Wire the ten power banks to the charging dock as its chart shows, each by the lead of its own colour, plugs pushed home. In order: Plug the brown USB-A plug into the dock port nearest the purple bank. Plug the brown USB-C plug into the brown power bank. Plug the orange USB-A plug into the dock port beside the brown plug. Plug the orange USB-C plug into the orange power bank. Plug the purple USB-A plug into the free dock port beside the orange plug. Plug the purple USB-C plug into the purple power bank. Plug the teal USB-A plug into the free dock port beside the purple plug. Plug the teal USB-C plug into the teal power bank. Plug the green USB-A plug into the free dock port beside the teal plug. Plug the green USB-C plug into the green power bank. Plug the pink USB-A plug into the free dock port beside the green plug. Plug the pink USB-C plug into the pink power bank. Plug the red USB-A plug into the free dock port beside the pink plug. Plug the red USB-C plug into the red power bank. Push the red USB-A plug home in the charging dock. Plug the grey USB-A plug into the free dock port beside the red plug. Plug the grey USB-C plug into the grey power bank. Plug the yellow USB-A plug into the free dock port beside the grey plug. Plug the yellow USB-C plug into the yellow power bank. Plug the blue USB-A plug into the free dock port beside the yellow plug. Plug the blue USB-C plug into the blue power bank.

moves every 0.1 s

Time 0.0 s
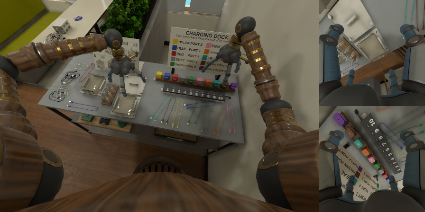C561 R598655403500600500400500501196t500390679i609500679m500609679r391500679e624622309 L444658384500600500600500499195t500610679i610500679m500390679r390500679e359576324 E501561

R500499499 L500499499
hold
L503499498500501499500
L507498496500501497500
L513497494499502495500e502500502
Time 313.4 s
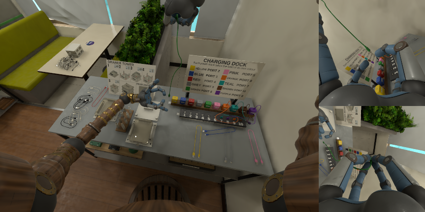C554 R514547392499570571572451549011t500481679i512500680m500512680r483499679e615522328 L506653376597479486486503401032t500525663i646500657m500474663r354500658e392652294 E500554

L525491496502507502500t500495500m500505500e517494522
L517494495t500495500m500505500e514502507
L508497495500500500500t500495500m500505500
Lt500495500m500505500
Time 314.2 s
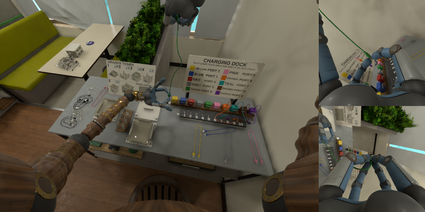C554 R514547391499570571572451549011t500481679i512500680m500512680r484499679e615522327 L514651375596480479479504402008t500513663i646500657m500485663r354500658e397651298 E500554

Lt500495500m500506500
Lt500495500m500506500
Lt500496500m500506499
Lt500498498i499500501m500505496r501500501
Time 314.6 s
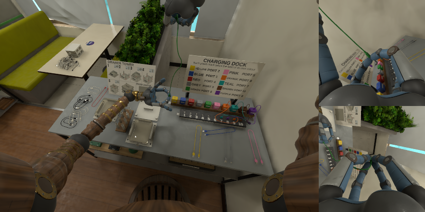C554 R514547391499570571572451549011t500481679i512500680m500512680r484499679e615522328 L514651375596481479479504402000t500508664i646500657m500490665r354500658e396651298 E500554

Lt500494493i496500504m500512489r506500505
Lt500489489i493500506m500518483r508500506
Lt500488489i492500506m500518484r508500506
Lt500489491i492500506r508500506
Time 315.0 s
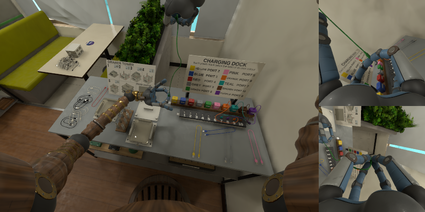C554 R514547391499570571572451549011t500481679i512500680m500512680r484499679e615522327 L514651375596480479479504402000t500507661i638500664m500491662r362500664e396651298 E500554

Li492500506m500517486r508500506
Ri493499497m499494497r507499497 Li492500505r508500505 B501509499
Li492500505r508500505 B504523499
Li492500505r508500505 B506537499
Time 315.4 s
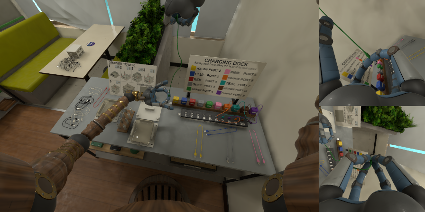C554 R513547392499570571572452549011t500481679i512500680m500512680r483499679e614522328 L512651375596481479479504402000t500507661i629500670m500491662r372500670e395651299 E500554

Li492500505r508500505 B506542500
Li491500505r509500505 B506539500
Li491500504r507500504 B505527500
Li493500504r505500502 B502511500
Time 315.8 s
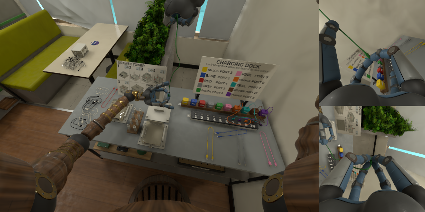C554 R515547391500570571571450549011t500481679i512500680m500512680r483499679e620521327 L515651375596480479479504402000t500507661i619500675m500491662r381500676e401651298 E500554

Lr504500501
hold
hold
hold
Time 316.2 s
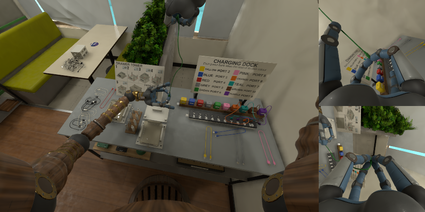C554 R514547391499570571572452549011t500481679i512500680m500512680r483499679e613522328 L513651375596481479479504402000t500507661i616500677m500491662r385500677e394651299 E500554

hold
hold
hold
hold
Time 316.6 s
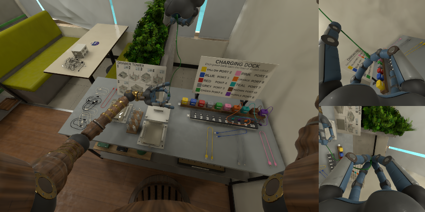C554 R514547391499570571572451549011t500481679i512500680m500512680r483499679e616522327 L514651375596480479479504402000t500507661i616500677m500491662r385500677e397651298 E500554

hold
hold
hold
hold
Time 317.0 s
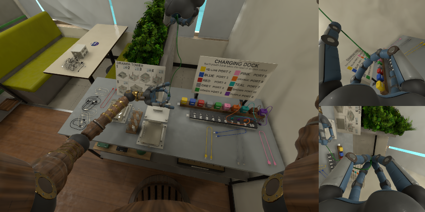C554 R514547391499570571572451549011t500481679i512500680m500512680r483499679e615522328 L514651375596481479479504402000t500507661i616500677m500491662r385500677e396651299 E500554

hold
Ri492498496m500495497r507500496 L499499499
hold
R502501499
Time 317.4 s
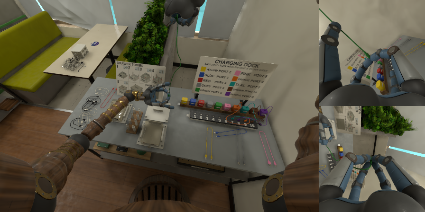C554 R514547391499570571572451549011t500481679i512500680m500512680r484499679e615522327 L514651375596480479479504402000t500507661i616500677m500491662r385500677e396651298 E500554

R507508501498500500500
R514518503496499501500 L502499498
R525530507493499501500e522527496 L507499497
R534541509491499501500e528533492 L516499494500499501500
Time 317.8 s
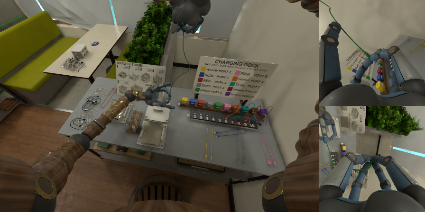C554 R522558394498576565572456554011t500481679i512500680m500512680r484499679e621528326 L516651374596481479479504402000t500507661i616500677m500491662r385500677e397651299 E500554

R539546509490499501500e530537490 L527499491500498503500
R540548507490499501500e529538488 L535499488500498503500
R540548504490500501500e529537485 L539499486500498503500
R540548502491500501500e525536484 L541499486500498504500
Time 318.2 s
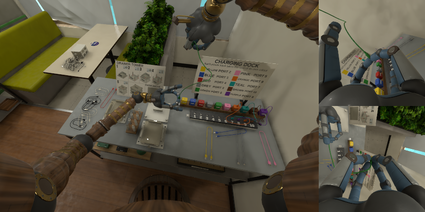C554 R539580397496585553572466560011t500481679i512500680m500512680r484499679e633544320 L531651370597485481482503402000t500507661i616500677m500491662r385500677e400653299 E500554

R540548501491500501500e523536483 L541498486500498504500
R540548499491501500500e520533483 L541498486500498503500
R541548497491502500500e519529481 L541499487500497503500
R541549495491502500500e518530480 L541498486500497504500
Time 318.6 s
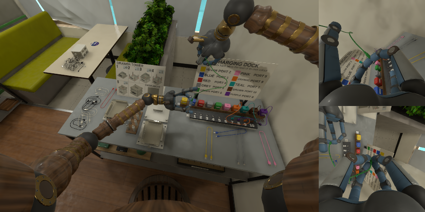C554 R555599397496590543573474563011t500481679i512500680m500512680r484499679e644558311 L547651365598490484484502401000t500507661i616500677m500491662r385500677e405653302 E500554

R541549493491502500500e516529479 L540499486500497504500e508497506
R541548492491502500500e515527479 L540499486500497504500e516498512
R541547491492502500500t500504498i491500495m500492496r507501497e513526479 L541498486499498503500e518497514
R541547489492502499500e512523478 L540498487499497503500e519494516
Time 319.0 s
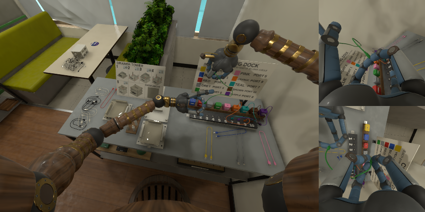C554 R576624393496596529575484564011t500481679i512500680m500512680r483499679e651570301 L568651359599496487487500401000t500507661i616500677m500491662r385500677e412651307 E500554

R541547487492503499500e511523478 L538499487500497503500
R541546486493504499500e509521479 L534498488500498503500
R541545485493504499500e508521479 L525498490500498503500
R540545484493503500500e506521480 L515498493
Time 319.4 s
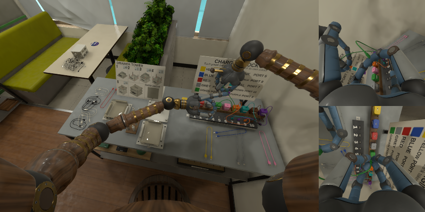C554 R592642388498598520578489562011t500481679i512500680m500512680r483499679e656580290 L580651356599500490490500401000t500507661i616500677m500491662r385500677e418648313 E500554

R540545483493503500500e506519479 L505498497
R540545482493504499500e504518482 L500499499
R540544481494504499500e503518482
R540544481494504499500e503518481
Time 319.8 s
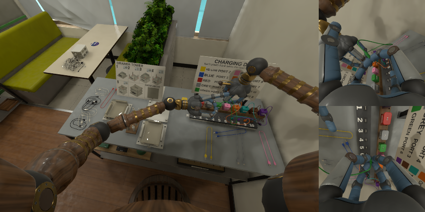C554 R613666379498600508581497558011t500481679i512500680m500512680r483499679e658588280 L582651355600500490490500400000t500507661i616500677m500491662r385500677e419648314 E500554

R539543481494504499500e501517485
R534542482495504499500e499516490
R523538487496503499500e497517493
R512535492e495517499
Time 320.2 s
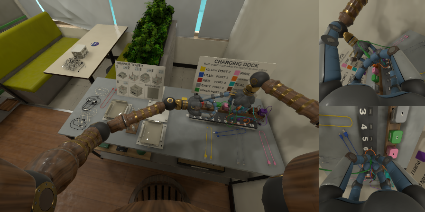C554 R626684373499600501584501554011t500481679i512500680m500512680r483499679e658596274 L582651355600500490490500400000t500507661i616500677m500491662r385500677e419648314 E500554

R505532496e495514502
R500527498
R499518499
R498511499
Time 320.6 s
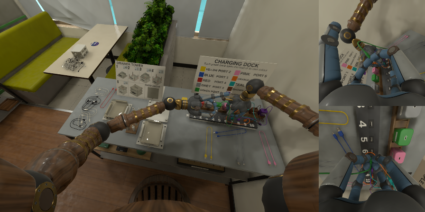C554 R627695372499600501584500554011t500481679i512500680m500512680r483499679e657601273 L582650355600500490490500400000t500507661i616500677m500491662r385500677e419648314 E500554

hold
R499500499
hold
hold
hold
